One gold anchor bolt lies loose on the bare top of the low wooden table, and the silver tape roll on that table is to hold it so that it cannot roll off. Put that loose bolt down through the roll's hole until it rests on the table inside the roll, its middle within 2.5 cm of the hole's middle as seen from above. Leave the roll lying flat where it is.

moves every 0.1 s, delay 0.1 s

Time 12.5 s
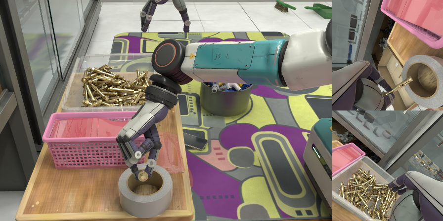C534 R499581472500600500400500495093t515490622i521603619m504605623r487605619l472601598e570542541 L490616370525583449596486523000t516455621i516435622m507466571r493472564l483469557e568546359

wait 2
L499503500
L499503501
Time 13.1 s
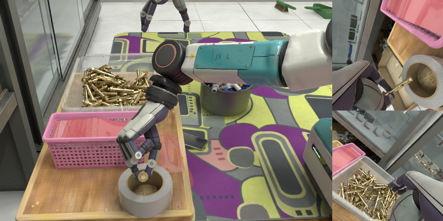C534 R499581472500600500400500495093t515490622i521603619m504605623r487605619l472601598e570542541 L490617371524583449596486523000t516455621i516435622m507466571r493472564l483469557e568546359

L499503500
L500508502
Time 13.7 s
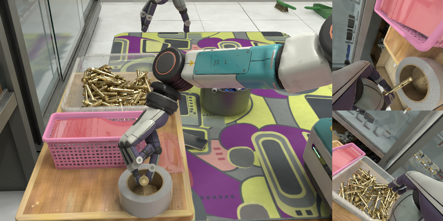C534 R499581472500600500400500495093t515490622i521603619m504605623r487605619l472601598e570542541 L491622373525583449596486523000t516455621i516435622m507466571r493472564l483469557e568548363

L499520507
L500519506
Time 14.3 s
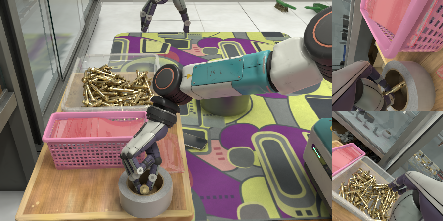C534 R499581472500600500400500495093t515490622i521603619m504605623r487605619l472601598e570542541 L491632376525582449596486523000t516455621i516435622m507466571r493472564l483469557e567551372

L499507502
L499505501
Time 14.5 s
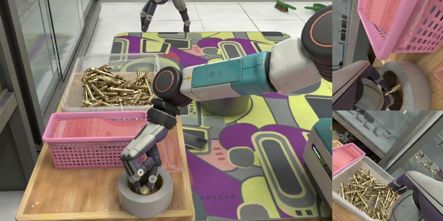C534 R499581472500600500400500495093t515490622i521603619m504605623r487605619l472601598e570542541 L490634377525582449596486523000t516455621i516435622m507466571r493472564l483469557e567551374

hold
hold
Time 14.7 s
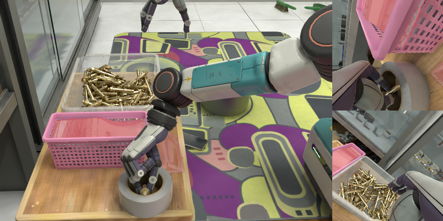C534 R499581472500600500400500495093t515490622i521603619m504605623r487605619l472601598e570542541 L491634377525582449596486523000t516455621i516435622m507466571r493472564l483469557e567552375

hold
Lt501495498i501505499r500500499
Lt499500500i500501500m500500501r500500501
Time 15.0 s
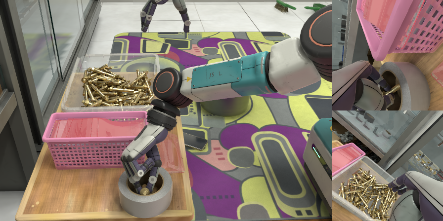C534 R499581472500600500400500495093t515490622i521603619m504605623r487605619l472601598e570542541 L490634377524582449596486523000t516455621i516435622m507466571r493472564l483469557e567552375

Lt500501500i500499500m500500501r499500500
Lm500500499r500500499
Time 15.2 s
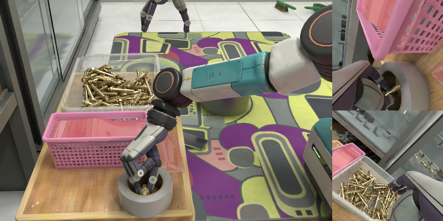C534 R499581472500600500400500495093t515490622i521603619m504605623r487605619l472601598e570542541 L490634377524582449596486523000t515456621i516434623m507466572r493472565l483469557e567552375

Lt500501500i500499500m500500499r500500499
hold
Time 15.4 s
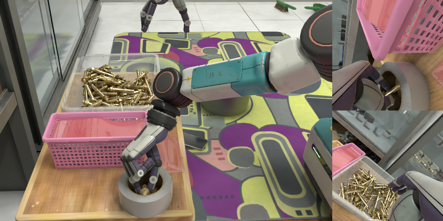C534 R499581472500600500400500495093t515490622i521603619m504605623r487605619l472601598e570542541 L490634377524582449596486523000t515457621i516434623m507466572r493472565l483469557e567552375

hold
Lt500502500m500500502r500500502l500500502
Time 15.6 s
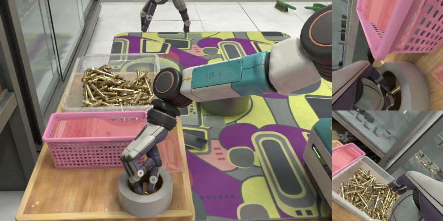C534 R499581472500600500400500495093t515490622i521603619m504605623r487605619l472601598e570542541 L490634377524582449596486523000t515457621i516433623m507466571r493472565l483469557e567552375

hold
Lm500500502
hold
L499496501t500503500i500497500m500500501
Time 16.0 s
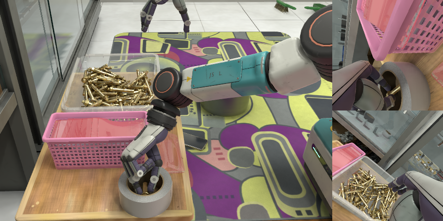C534 R499581472500600500400500495093t515490622i521603619m504605623r487605619l472601598e570542541 L490634377524582449596486523000t515459621i516433623m507466573r493472566l483469558e567552375

L499486504t500511500i500492500m500500505r499500503l500500504
L502474506t500518501i500487500m500499505r499499506l500501506e502492477
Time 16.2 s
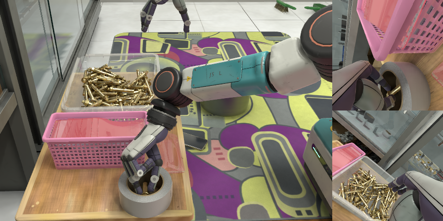C534 R499581472500600500400500495093t515490622i521603619m504605623r487605619l472601598e570542541 L490633377524582449596486523000t515460621i516433623m507466573r493472567l483469558e567552374

L508464506t500520501i500486500m500500508l499499508e504490470
L516459505t500518501i500486500m500499506e508491466
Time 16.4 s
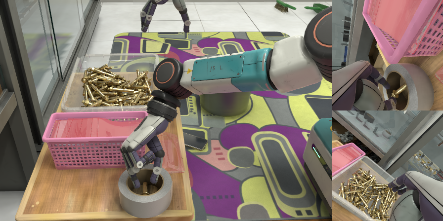C534 R499581472500600500400500495093t515490622i521603619m504605623r487605619l472601598e570542541 L491627379524582449596486523007t515468621i516426623m507466577r492471570l483470561e567550370

L524459504t500513500m500498507r500499503e512492464
L531463502m500498505r500499503l500499502
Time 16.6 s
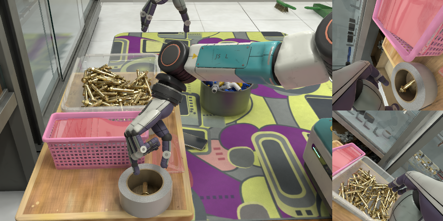C534 R499581472500600500400500495093t515490622i521603619m504605623r487605619l472601598e570542541 L494618380524582449596487523023t515480622i516417623m507466581r492471573l482469566e568548363

L535467499i499500500r500499503l500499502
L533473498r499499503l500499502
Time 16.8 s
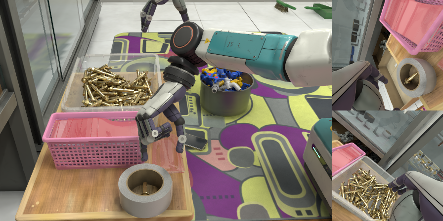C534 R499581472500600500400500495093t515490622i521603619m504605623r487605619l472601598e570542541 L501609381524583449596487523033t515486622i516412622m507465585r492470575l482468567e571547356

L527481498i500503500l500499503
L518490498i500503500
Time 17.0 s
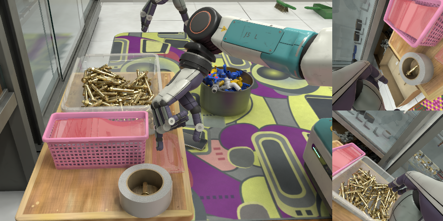C534 R499581472500600500400500495093t515490622i521603619m504605623r487605619l472601598e570542541 L508603380523583449596487523034t515487622i515413622m507464586r492469576l482468568e575546350

L508497499i500503500
Li500502500
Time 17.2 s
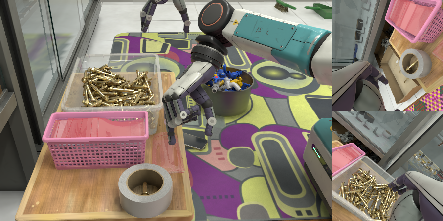C534 R499581472500600500400500495093t515490622i521603619m504605623r487605619l472601598e570542541 L512600380524582449596487523033t515488622i515415623m507464586r491469578l482467569e577546347

hold
hold
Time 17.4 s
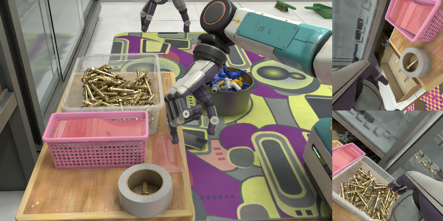C534 R499581472500600500400500495093t515490622i521603619m504605623r487605619l472601598e570542541 L513599380524582449596486523032t515488622i515416623m507464586r491469578l482467570e577546347

hold
hold
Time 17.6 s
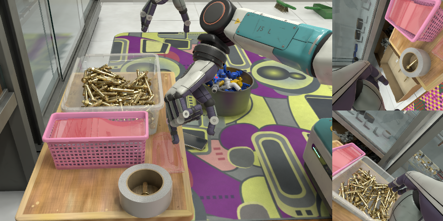C534 R499581472500600500400500495093t515490622i521603619m504605623r487605619l472601598e570542541 L513599380524582449596486523032t515488622i515417623m507464586r491469578l482467570e577546347

hold
hold
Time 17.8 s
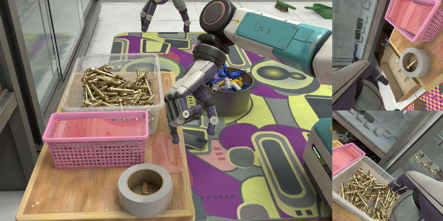C534 R499581472500600500400500495093t515490622i521603619m504605623r487605619l472601598e570542541 L513599380524582449596486523032t515488622i515417623m507464586r491469578l482467570e577546347

hold
hold
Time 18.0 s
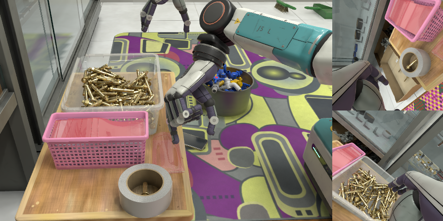C534 R499581472500600500400500495093t515490622i521603619m504605623r487605619l472601598e570542541 L513599380524582449596486523032t515488622i515417623m507464586r491469578l482467570e577546347

done
